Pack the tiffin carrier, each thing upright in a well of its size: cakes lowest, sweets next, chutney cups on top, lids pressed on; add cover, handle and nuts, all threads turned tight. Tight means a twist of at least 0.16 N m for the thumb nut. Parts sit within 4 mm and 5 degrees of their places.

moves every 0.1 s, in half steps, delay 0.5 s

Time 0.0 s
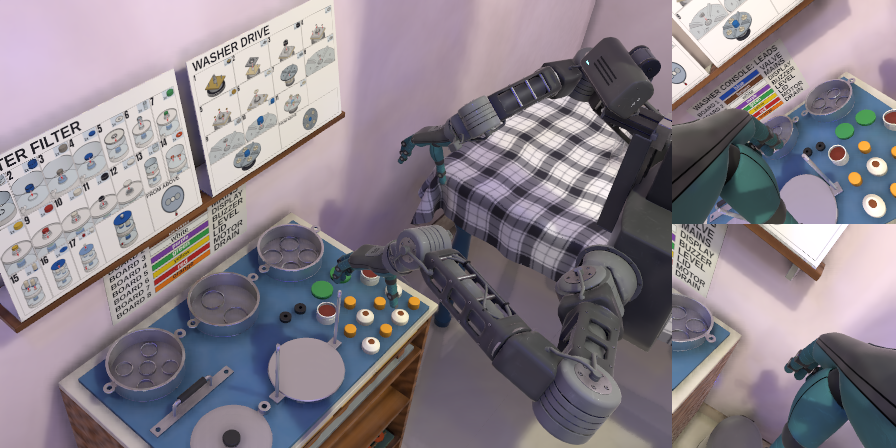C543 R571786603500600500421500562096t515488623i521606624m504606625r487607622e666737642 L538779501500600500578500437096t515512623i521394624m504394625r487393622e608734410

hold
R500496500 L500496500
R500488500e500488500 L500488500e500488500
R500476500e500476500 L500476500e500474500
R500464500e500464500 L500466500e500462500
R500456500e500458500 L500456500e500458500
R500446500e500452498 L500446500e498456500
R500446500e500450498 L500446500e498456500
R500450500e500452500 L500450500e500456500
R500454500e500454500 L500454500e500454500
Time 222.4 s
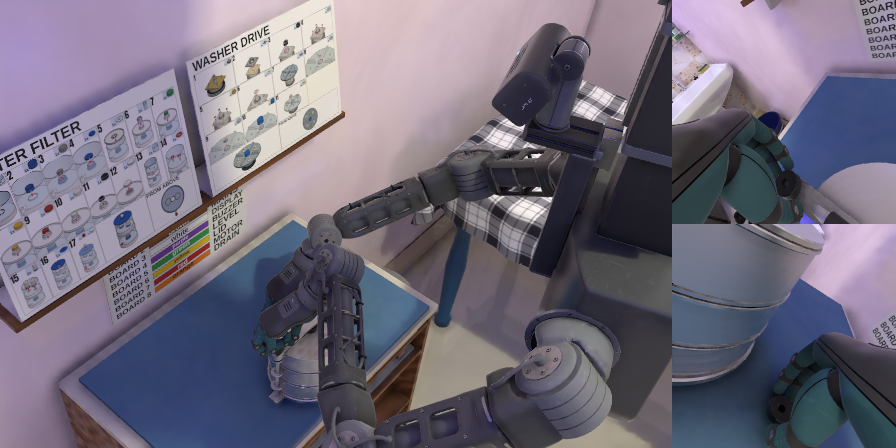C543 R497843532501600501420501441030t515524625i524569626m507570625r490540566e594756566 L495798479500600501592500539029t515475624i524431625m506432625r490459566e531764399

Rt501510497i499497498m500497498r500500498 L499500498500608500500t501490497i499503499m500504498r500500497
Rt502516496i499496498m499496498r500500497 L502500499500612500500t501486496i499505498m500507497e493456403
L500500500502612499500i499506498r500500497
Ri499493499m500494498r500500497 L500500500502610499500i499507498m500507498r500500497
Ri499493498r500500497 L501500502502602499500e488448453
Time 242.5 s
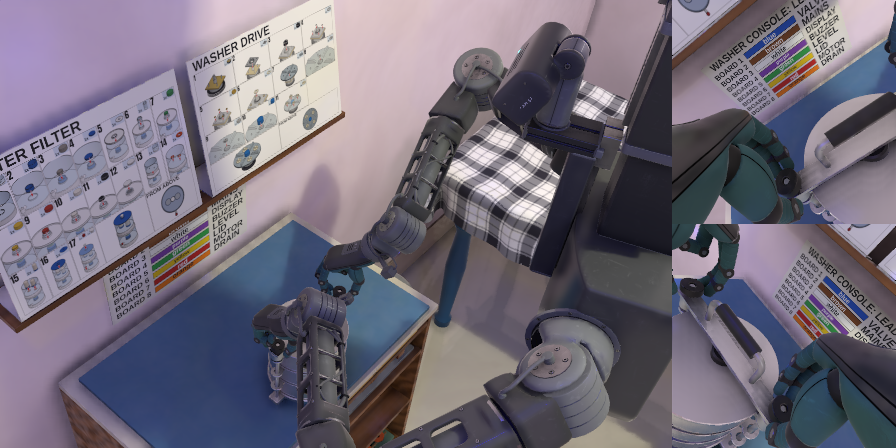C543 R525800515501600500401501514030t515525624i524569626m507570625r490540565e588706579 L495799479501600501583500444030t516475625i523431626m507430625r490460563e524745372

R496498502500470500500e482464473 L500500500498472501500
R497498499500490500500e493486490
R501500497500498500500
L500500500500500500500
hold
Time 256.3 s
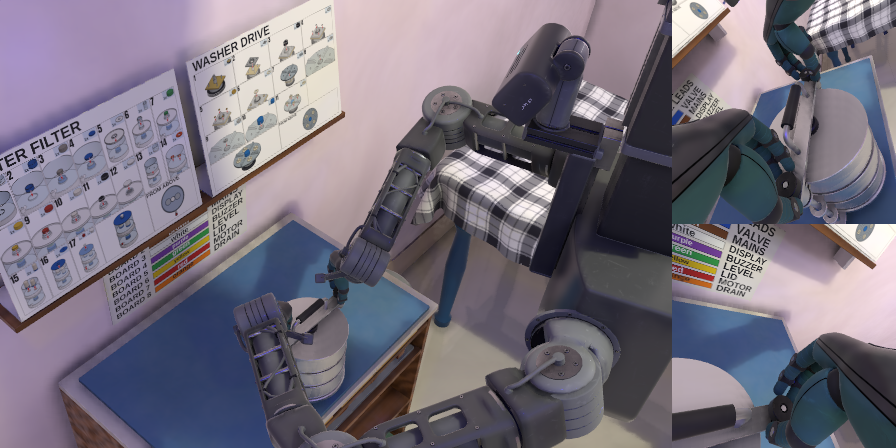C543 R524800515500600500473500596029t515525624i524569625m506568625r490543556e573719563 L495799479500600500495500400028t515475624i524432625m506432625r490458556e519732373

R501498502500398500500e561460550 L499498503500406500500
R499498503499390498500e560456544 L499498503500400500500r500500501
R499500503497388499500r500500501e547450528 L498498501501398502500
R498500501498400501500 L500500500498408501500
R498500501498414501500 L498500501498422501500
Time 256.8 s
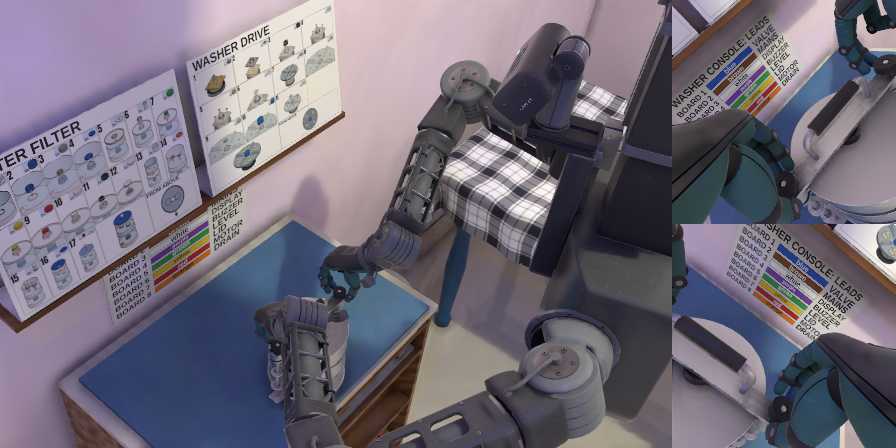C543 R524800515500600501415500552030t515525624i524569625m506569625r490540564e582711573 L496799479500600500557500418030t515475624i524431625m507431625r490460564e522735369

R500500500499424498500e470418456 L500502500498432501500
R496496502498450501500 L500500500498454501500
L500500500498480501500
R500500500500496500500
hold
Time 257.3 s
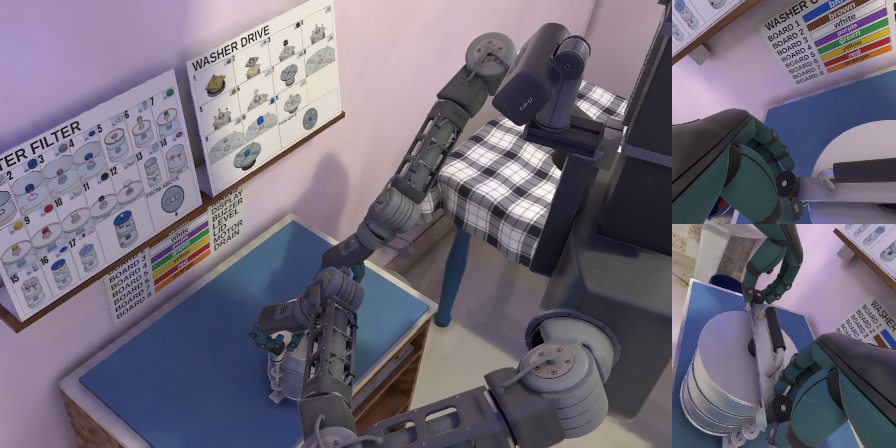C543 R525801515500600501407501463030t515525624i524569625m506569625r490540566e593699581 L496798480500600501599500488030t515475624i524431625m506430625r490460566e521745382

hold
hold
hold
hold
L500502500
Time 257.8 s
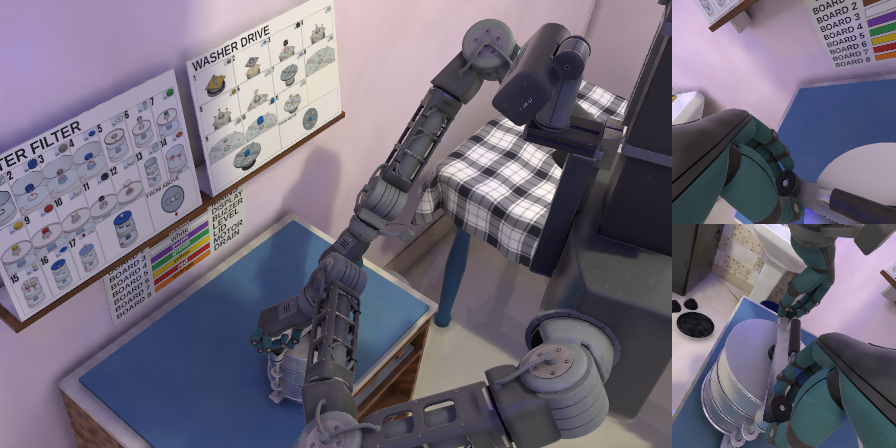C543 R525800515500600501422500437030t515525624i524569625m506569625r490540566e589687575 L495799479500600501599500515030t515475624i524431625m506430625r490460566e522749391

hold
hold
hold
R500500500500502500500t500505500i500495500m501495500 L500500500500502500500t500495500i500505500m500505500
R502500499500506500500e512522517 L499500498500506500500
R502502499500508500500t500505500i500495500m500495500e517530525 L499500498500508500500m500505500
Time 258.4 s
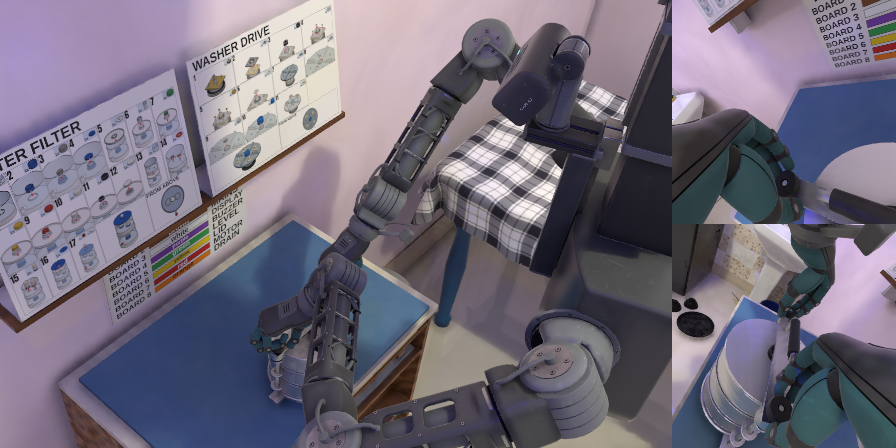C543 R524800515500600501422501437030t515525624i524569625m506569625r490540566e589687575 L495799480500600501599500515030t515475624i524431625m506430625r490460566e522749391

R502502499499514498500t500499500i500495500m500495500e525542533 L500500500500514500500t499496500i499505500m500500499
R502502499499538498500t501504499i500498499m500498499e536576543 L500500500500536500500t500497499i499502500m500503499
R502502499500566500500t502509498i499497499m500497499r500500498 L502500499499560498500t500492498i499503499m500505498r500499498e496474445
R503502501501588502500t502515496i499496498m499495497r500500497e519586524 L501500497499578498500t500490497m500506498r500500497
R500500500501602502500i499495498 L499500498502590499500t499490497i499504498r500500497
R498500501501610502500i499493498m500493497r500500497e455550471 L499500498502596499500t499489497i499505498m499506498r500500497
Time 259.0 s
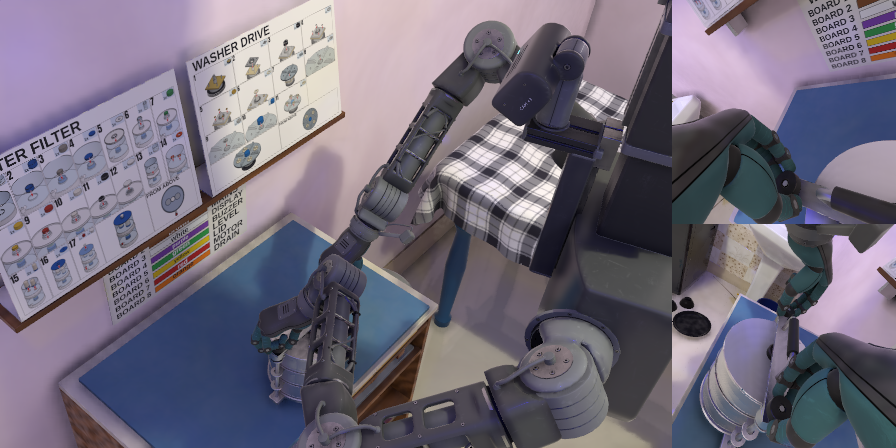C543 R525800515500600501420501440023t514528625i524565626m507565625r490540566e591690577 L495799479500600500599500511023t516472625i524434625m507434626r490460566e522748390

R497500499501612502500r500500497 L499500498500600500500r500500497
R498498501501608502500e434538448 L499500498500596500500e497454462
R500500500500596500500r500500497 L499498498502586499500i500505499r500499497e491450480
R498500501502586499500e447528449 L497498499502578499500
R498498501502582499500e451522447 L498498501502574499500
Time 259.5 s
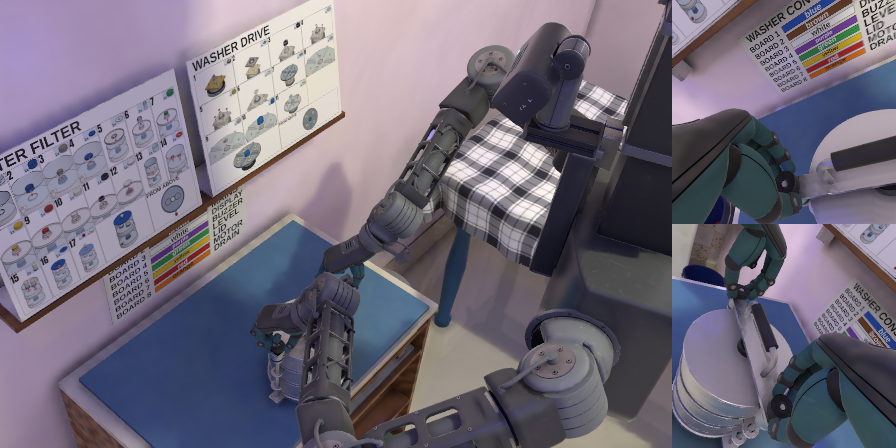C543 R525800515501600500400501495020t514530624i524565625m506564625r490540563e595709584 L495799480500600500591500459020t516470624i523436625m507435625r490460563e521742378

R500498500502582499500t503513497r500501498 L498500501502572499500t498489497r500499498
R500498500502580499500e468530457 L498500501502572499500
R498500501500584500500 L498500501500578500500t498491497i499504499r500499498
R498500501500592500500m499494498r500501498e470512456 L498500501500584500500t498489497r500499499
R500500500502572499500e470488461 L499498503500566500500
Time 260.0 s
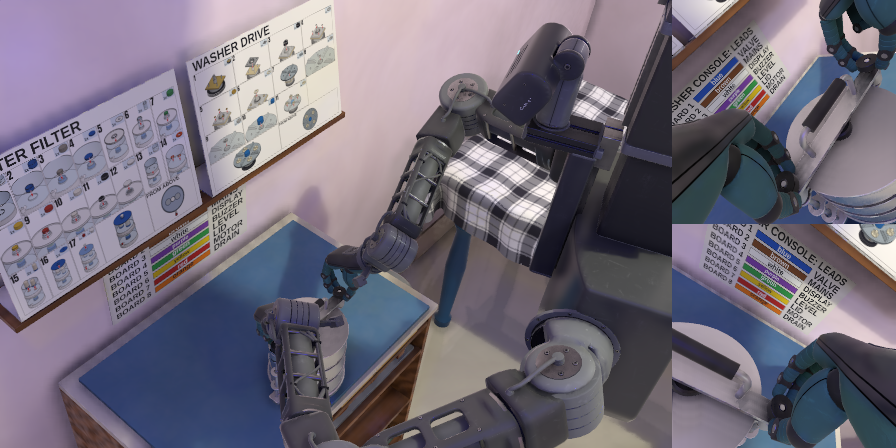C543 R525800515500600499434501575020t514529624i524564625m507564625r490540559e581719572 L496799479500600500534500406019t516470624i524436625m506435625r490459559e520732369

R498498501502536499500 L499498503500534500500
hold
hold
hold
hold
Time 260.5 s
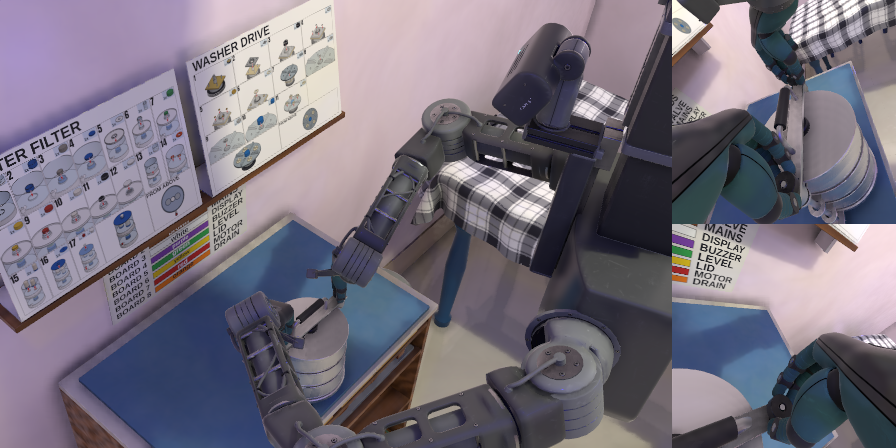C543 R525801515500600499504501600020t515529624i524564625m507564625r490542557e573726561 L495799479500600501468501405019t516470624i523436625m506435625r490457556e518732376

hold
R499498503
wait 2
R499498503501496502500t501509498i499495499m500496499r500501500 L499498503500496500500t498492498i500503499m500504499
R499498503501488502500t500503500i500499500m500499500r500501500 L497498503500488500500t499498500i500501500m500501500
R496498502500458500500t500499500i500501500m500501500r500499500 L497500503500462500500t500501500i500499500m500499500
R498498501500426500500t500497500i500503500m500504500r500499500e514468527 L499500503500434500500t500503500i500496500m500496500
R500500500500412500500t500496500i500504500m500504500 L500500500500422500500t500503500i500496500
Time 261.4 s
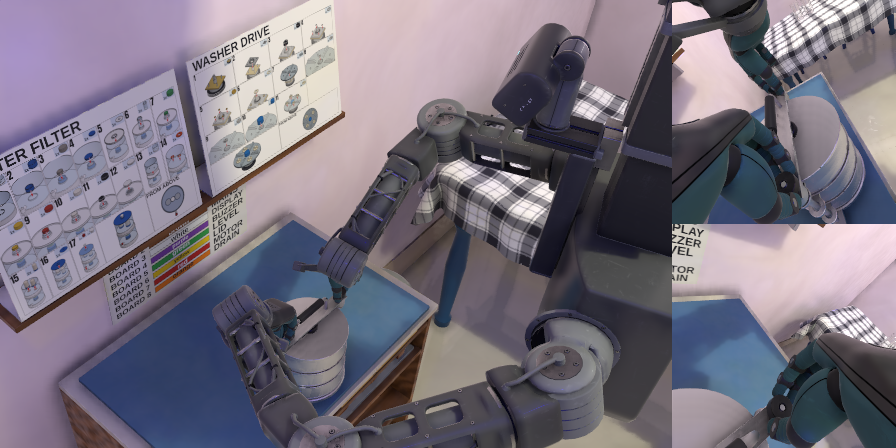C543 R524800515501600500520500598020t515529624i524565625m506564625r490542556e571724558 L495799479500600501454501411019t516470624i523436625m506435625r490457556e518733379

R501500502500414500500i500503500e526458539 L502500499500424500500
R501500502500418500500m500502500r500499503 L503500501500426500500t500502500r500500501e513514475
R500500500500420500500r500499505 L501500502502426499500i500499500r500502505
R503500501500420500500r500499505 L501502502500424500500i500499500r500503506
R500500500500416500500r500499505e547464548 L498500501500422500500r500502507
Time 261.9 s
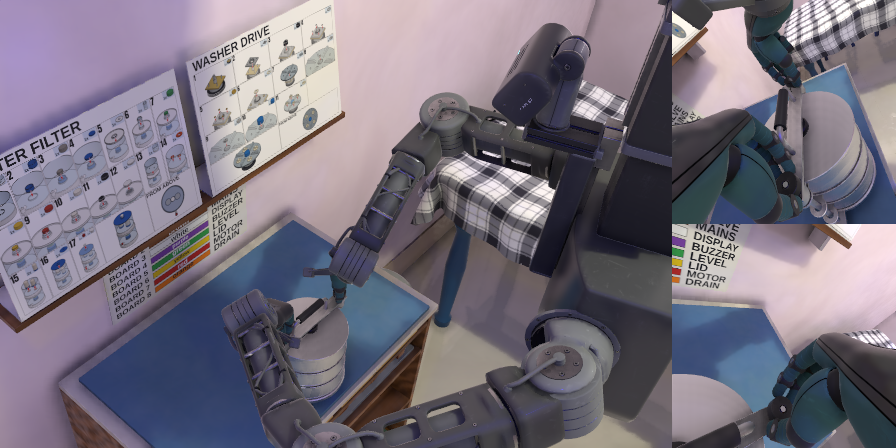C543 R524800515500600500492500600024t515527625i524566625m506566626r490542556e572721561 L495799479500600500478500402024t516473625i524435625m506434625r490457556e519732375

R500500500500404500500r500499504 L498500501500414500500i500499500r500501505
R500500500500394500500r500500504e563464551 L500500500500404500500
R501500502499388498500e559458542 L501500502501398502500r500500502
R499500503499390498500r500500502e540446522 L499498503499400503500m501500500
R498498501498404501500e512436497 L498500501498412501500
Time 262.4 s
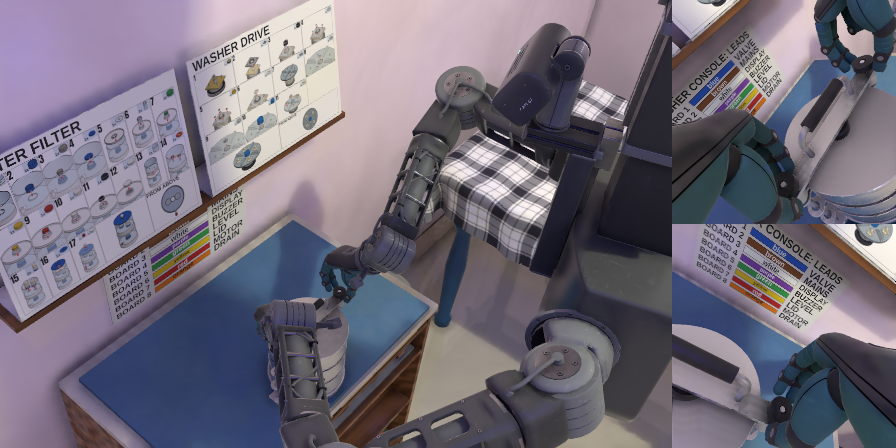C543 R524800515500600500426500568030t515524625i524569625m506569626r490541560e580712572 L496799479500600500543500410029t515475625i524432625m506431625r490459560e521734369

R500500500498418501500 L500500500498426501500
R498498501497432499500e470422456 L502502499498438501500
R496498502498458501500 L500500500498462501500
hold
hold
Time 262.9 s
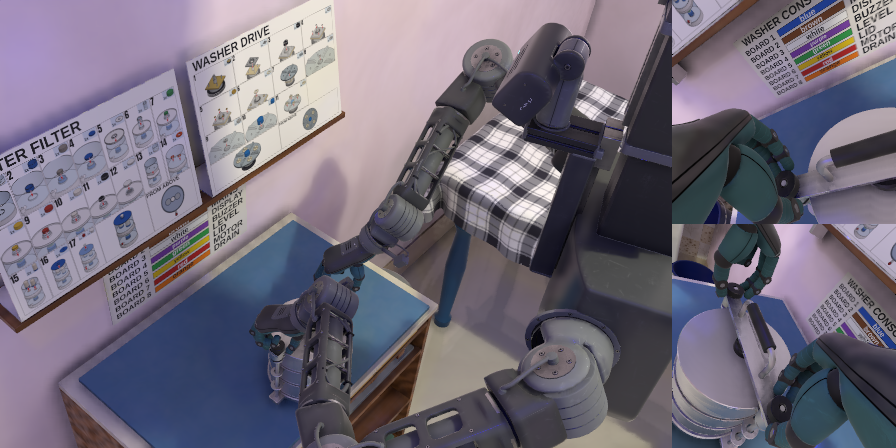C543 R525801515501600501402501481030t515524625i524569625m506569626r490540565e593701582 L495799480500600501596500471030t515475625i524431625m506431625r490460566e521743380

hold
L501500502
hold
hold
hold
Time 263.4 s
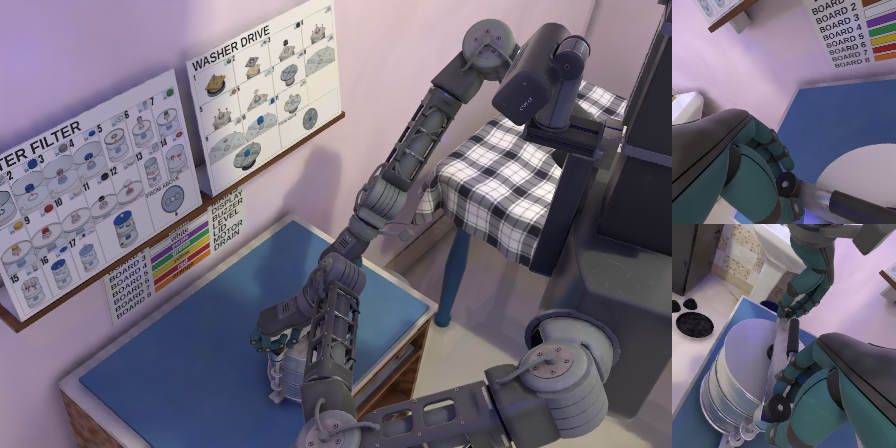C543 R524800516500600500422500437030t515524625i524569625m506569626r490540566e589688575 L495799480500600501599500515030t515475625i524431625m507431625r490460566e521748391

R502500499500502500500t500507500i500495500m500495500 L500500500500502500500t500494500i500504500m500505500
R502500499500506500500 L499500498500506500500
R502502499500508500500t500507500i500495500m500495500 L499500498500508500500i500504500m500505500
R501502497500514500500t501501499m500494500e517536523 L500500500500512500500t499500500i500504501m499500500
R501502497499534498500t501504499i499499500m500499500e537576545 L500500500500530500500t500497499i500501500m499502499
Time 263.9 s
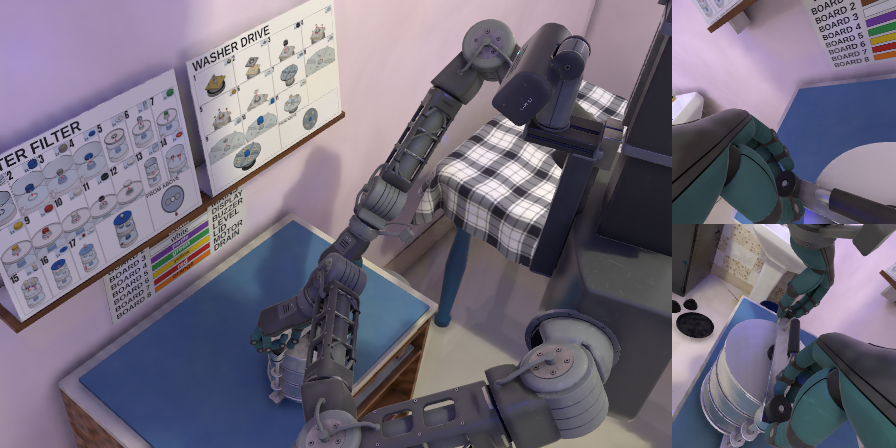C543 R524800515500600500422500437030t515524625i524569625m506569626r490540566e589688575 L495799480500600500599500514030t515475625i524431625m507431625r490460566e521748391

R502502499499556498500t502510497i499497499m500498498r500500499 L499502498500552500500t500491498i499502499m500504498r500500499
R503502501500572500500t503516496i499495498m500497497r500500497 L501502497502564499500t501486496i499504498m500507498r500500497
R500500500501588502500t503516496i499493498m500493497e494564501 L499500498501576497500t500486496i499505498
R497500499501602502500r500500497 L499500498499590498500i499506498r500500497
R497500499501610502500t503513497i499492498r500500497e446544465 L500500500500598500500m500507498r500500497
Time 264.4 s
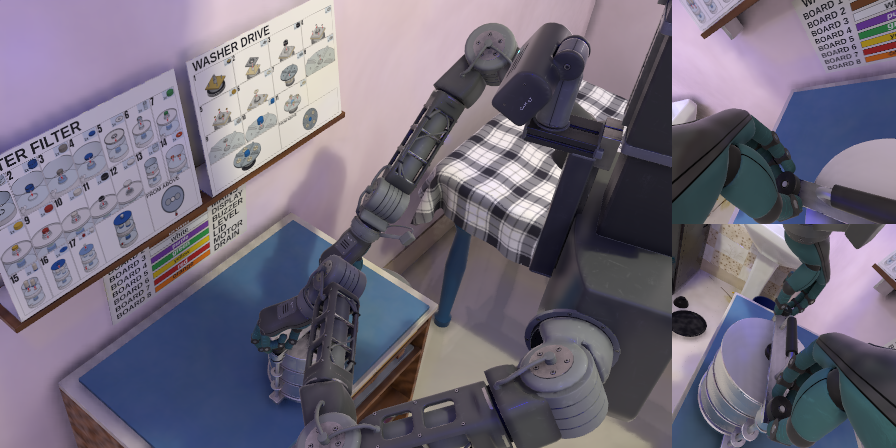C543 R525800515500600501417500444022t514527625i524564626m506563626r490540566e592692579 L495799480500600500600500507023t515473625i524435626m506434626r490460566e521747390

R497498499500610500500t503514496 L500500500502598499500
R499498498500602500500m500494498r500500497e435536445 L500500500502590499500r500500497e493450473
R499500498502592499500 L498498501502582499500
R499500498502586499500r500501497e446522445 L498498501502576499500r500499497
R500498500502582499500 L500500500502572499500
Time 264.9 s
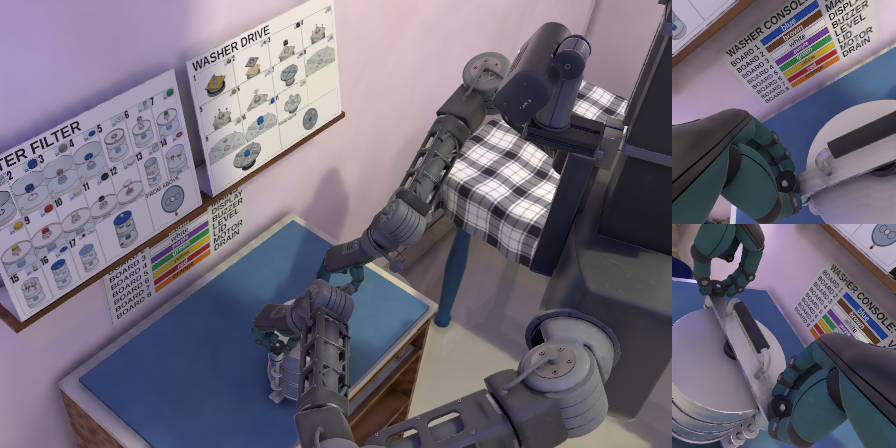C543 R525800515500600500401500515019t514530624i524564625m506564625r490540562e594711583 L495799479500600500582500443020t516470624i523435625m506435625r490460562e522741376

R498498501502580499500e462524453 L498500501500572500500
R498500501500582500500r500501499 L500500500500576500500t498487497m500506498r500499498
R498500501500588500500e469524452 L501500502500582500500
R500498500502586499500e468498455 L501498502500578500500
R500498500502554499500r499501499 L501498502500550500500
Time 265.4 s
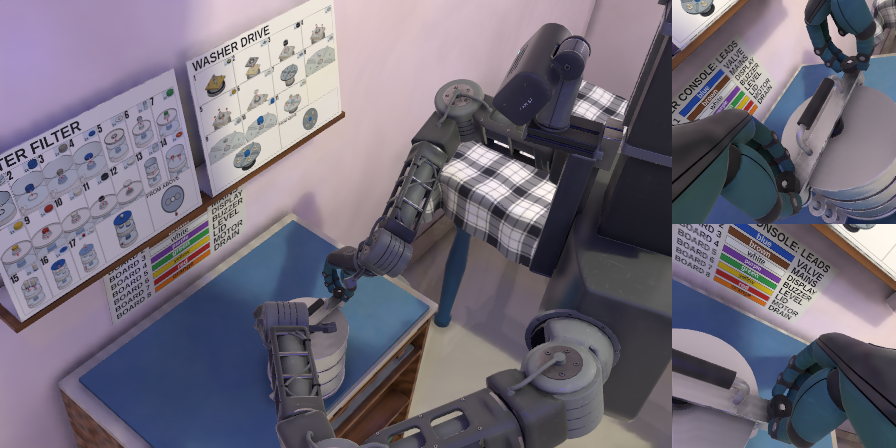C543 R525800515500600499446501584019t514530624i524564625m506564625r490541558e580720571 L495799479500600501522501402020t516470624i523435625m506436625r490459558e520731369

R500498500500520500500
hold
hold
hold
hold
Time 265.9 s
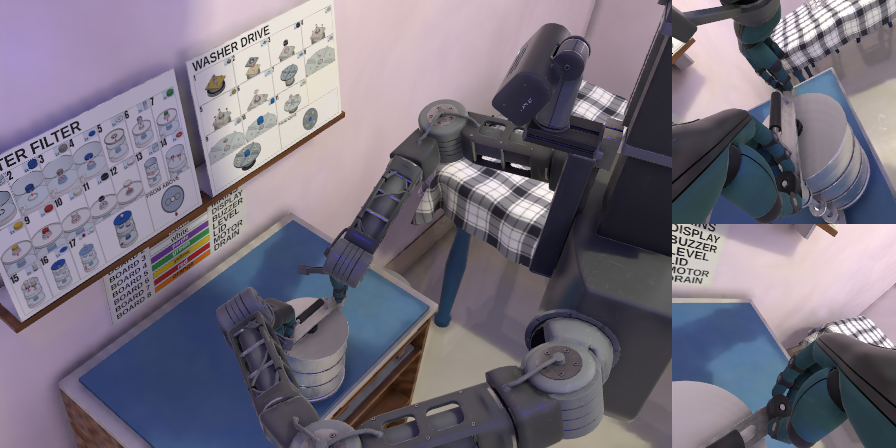C543 R525800515500600500517500599019t514530624i524564625m506564625r490542557e572725560 L495799479500600501458501409020t516470625i523435625m506436626r490458556e518733378

R499498503
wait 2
R498498501501498502500t502510497i499495498m500496498 L499500503500498500500t499491497i500504499m500504498r500499500
R498498501501490502500t501503500i500499500m500499500 L499500503500490500500t500497500i500501500m500501500
R498498501500464500500t500499500i500501500m500501500e502476510 L501500502500464500500t500501500i500499500m500499500r500501500
R498498501500438500500t500497500i500503500m500503500 L501498502500438500500t500503500i500496500m500496500r500501500
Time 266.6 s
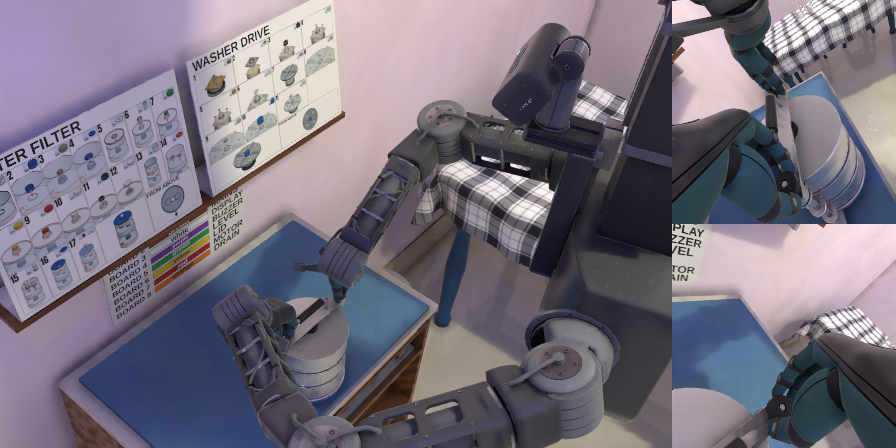C543 R525800515501600500520500598019t514530624i524564625m506564625r489543556e571725559 L495799479500600501455500411020t516471625i523435625m506436626r490458556e518734379

R498498501500426500500t500495500i500505500m500505500 L500500500500426500500t500503500i500495500m500495500
R500500500500426500500m500505500r500498505 L502502499500426500500i500497500
R500500500500428500500t500497500i499502500m500503500r500499505e523466534 L502500499502428499500t500503500i500501500r500500501e509496475
R502500499500428500500t500499500m500501500r500500506 L503500501502428499500t500502499i500501500r500501505
R503498501500426500500m500499500r501499505 L501500502500426500500t500501499r500500507
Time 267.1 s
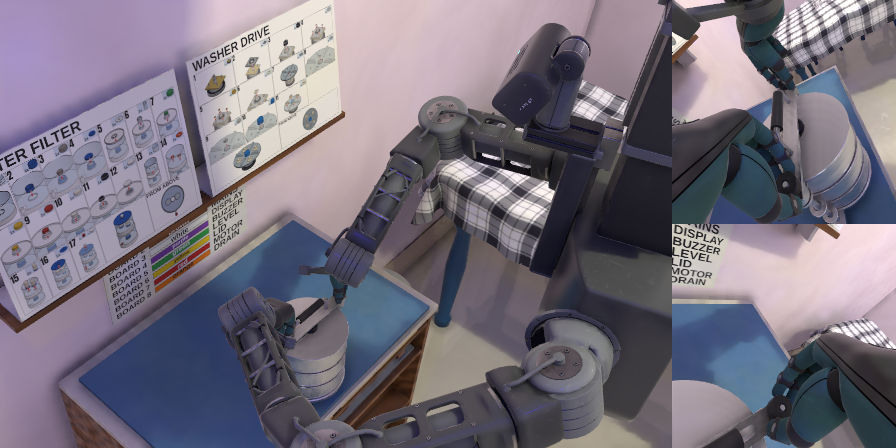C543 R524800515500600500503500600023t515528625i525566626m506565626r489543556e571723559 L495799479500600500470500404023t515473625i524435625m506435626r490458556e518733377

R501500502500424500500r501499505e537468541 L500500500500422500500i500499501r500500507
R501500502500418500500t501501500 L498500501500416500500t500499500r500501505
R500500500500406500500e556468550 L498500501501404502500i500499500r500501503
R501500502499396498500e563462551 L499500503501392502500r500501502
R501500502499390498500 L502498504501386502500
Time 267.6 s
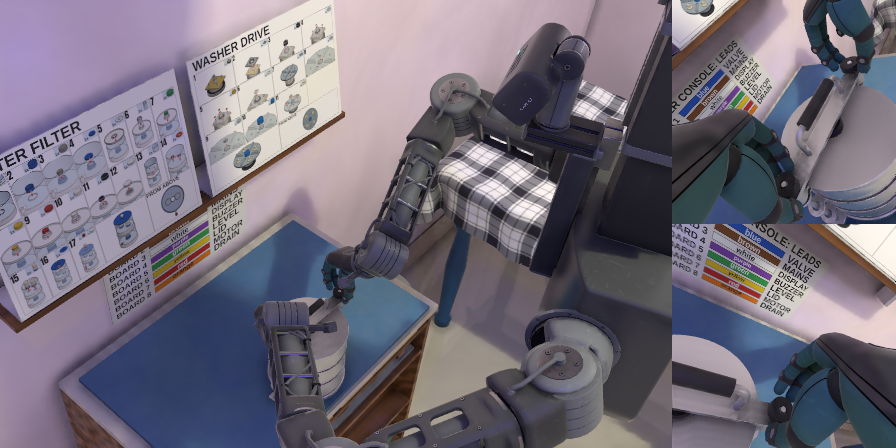C543 R524800515500600500441500581031t514524625i524570625m506570626r489542562e576715568 L496799479500600500534500406030t515477625i524432625m506431626r490459559e520731370

R498498501498388501500e540446522 L499498503498388501500
R498500501498394501500 L498500501498394501500
R500500500497404499500 L498500501498402501500e505532592
R496498502497434499500e465420450 L500502500497432499500
R493494503498470501500 L502500499497468499500
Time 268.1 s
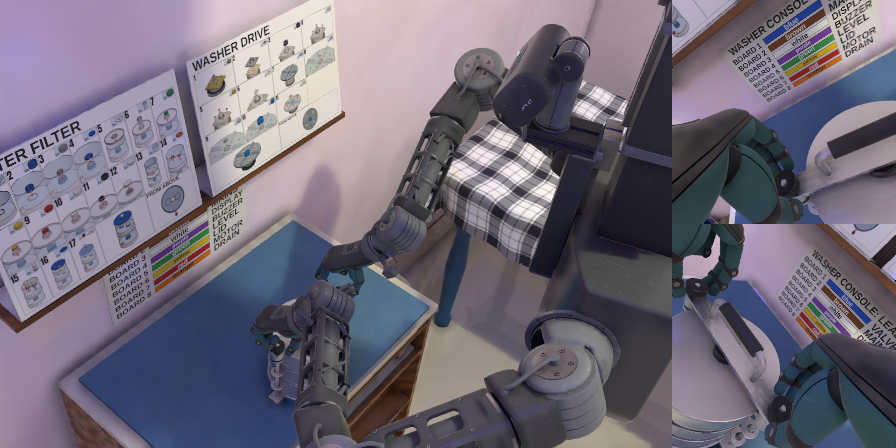C543 R525800515501600501401501511030t515524625i523570625m506569626r490541566e589707579 L496799479500600501592500462030t515476624i524431625m506431626r490460565e521740376

hold
L502502499
hold
hold
hold
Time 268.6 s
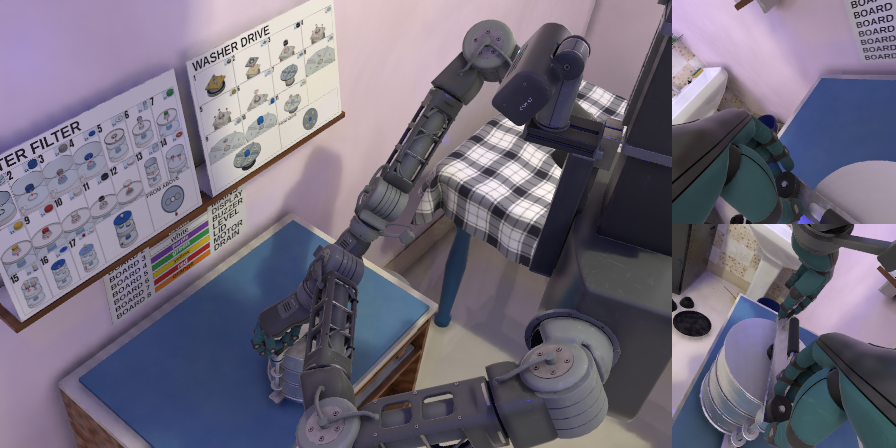C543 R524800515500600501422501438030t515524625i523570625m506569626r490541566e590688576 L495799480500600501593499538030t515476624i524431625m506431626r490460566e521748397

R501502497
hold
hold
hold
R501500502500502500500t500506500i500495500m500494500 L499500498500502500500t500495500i500504500m500506500
R501500502500506500500 L499500498500506500500
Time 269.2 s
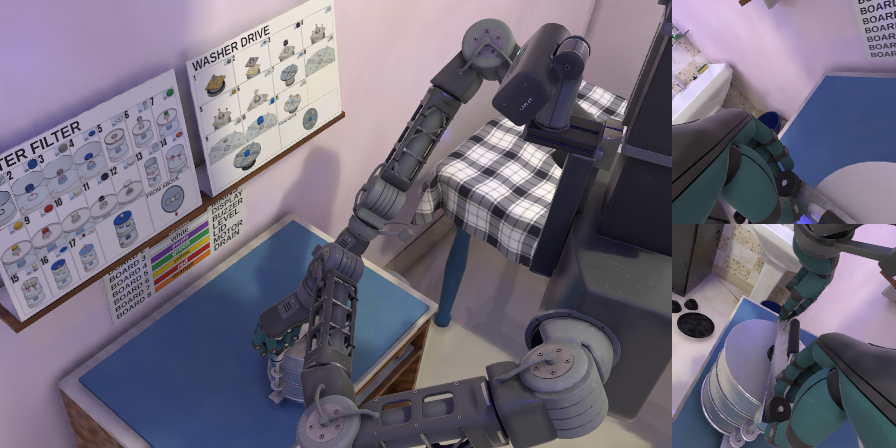C543 R524800515501600500422501437030t515524625i523570625m506569626r490541566e589687575 L495799480500600500592500539030t515476624i524431625m506431626r490460566e521749398

R500500500500508500500t500506500i500495500m500494500 L499500498500508500500t500495500i500504500m500506500
R499500498500514500500t500500499i500495500m500494500 L500500500500514500500t500495500m500501499
R501502497500536500500i500494500m500499499e538580547 L500500500500536500500t500496499m500503499
R501502497500560500500t500505499i500499500m500498499e550618557 L500500500500560500500t501488496i499506498m500507497r500499498
R503502501500574500500t502516497i500498499m500495498r500500499 L499500498500572500500t502480493i499510497m500511496r500500497
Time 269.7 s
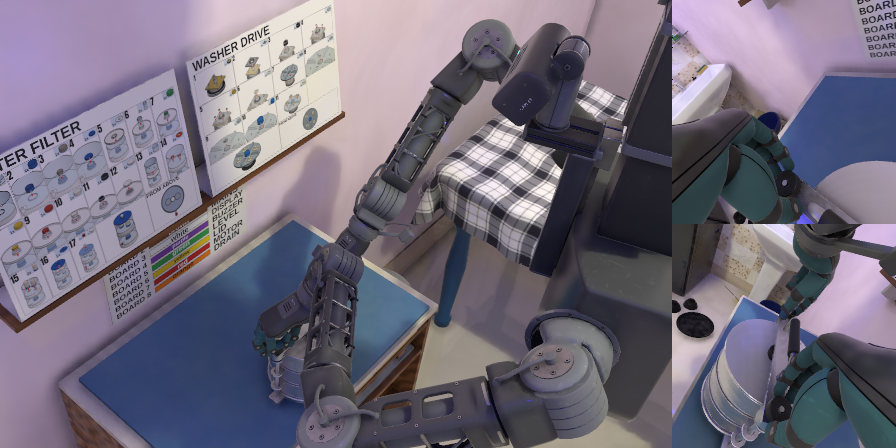C543 R525800515500600500421501438025t515526625i523567626m506566626r490541566e589688575 L495799480500600500593500538026t515473624i524432625m506433626r490460566e521749398

R500500504501572502500t503523494i499494497m499490496r500500497 L500500500502570499500t502478492i498511496m500511495r500500497
R499498503501546502500t503525492i498490496m499485494 L500498500502546499500t501479493i498511497m500511496r500500497
R499500503501518502500t502520493i498492497m499487494r500500497 Lt500482494i498509497m500509496r500500497
Rt501518494i499493498m500488495r500500497 Lt499485495i499509498m500508497
L501498502500500500500t499486496i499508498r500499497
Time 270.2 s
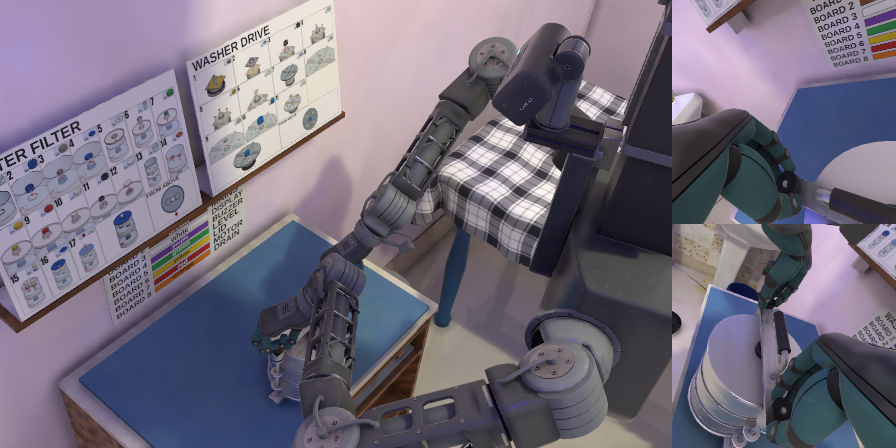C543 R525800515501600500406501466021t514527625i524562626m506564626r490541566e596703584 L495799479500600500600500507020t516470624i524434625m506436625r490459565e521746391

R499498503500500500500t500520494i499492498m499488495r500500497
R499498503500508500500t500523492i498490497m499486494 L499498503500508500500r500499497e496490495
R499500503500546500500r500501497 L499500503500546500500e498476466
R499500503502580499500 L500500500500580500500
R500500500500564500500r500501498e463520475 L499498498502564499500r500499499
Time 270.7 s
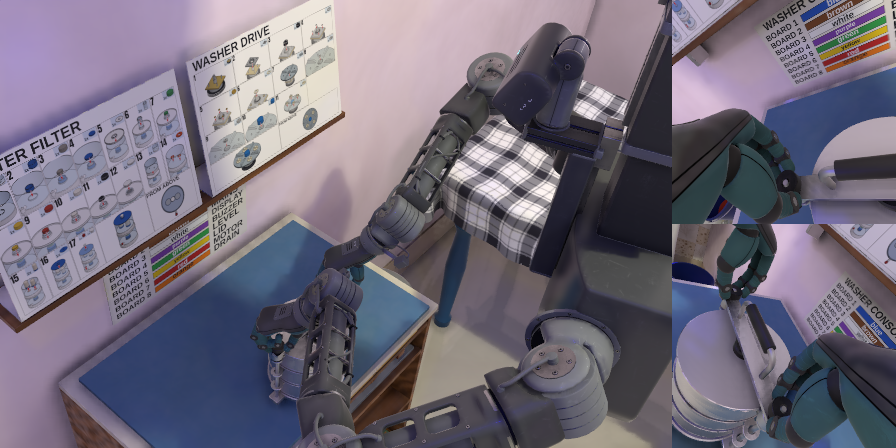C543 R525800515500600500400500493018t516530624i524562625m507564626r490541561e597712585 L495799479500600500598500480019t517469624i524434625m506437625r490460560e521743382

R501498502500528500500t500521493i499492497m499487495r499501498 Lt499483495i499509498
Rt501517495i499495498m499489496 L499498503502504499500t499481493i499510497m500509496r500499499
R501500502502500499500i499494498m499488495r500501499 Lt499485495i499508498m500507497r500499499
Rt501520493i499492497m499487494
Rt501522493i499491497m499486494
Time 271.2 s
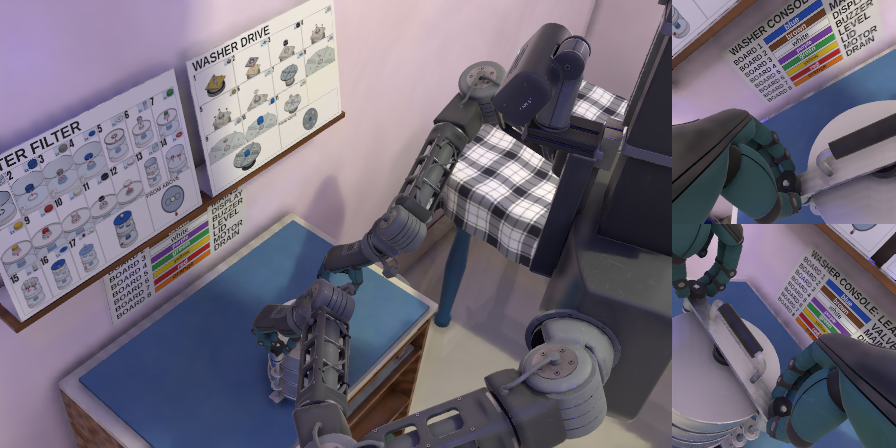C543 R524800515500600500404500528018t515530624i524562625m507564626r490542558e593716582 L495799479500600500585500447019t516470624i524435625m506437625r490458557e521739376

Rt501523492i498491497m499485494
hold
L499498503
hold
hold
R500500504500538500500 L499498503500538500500
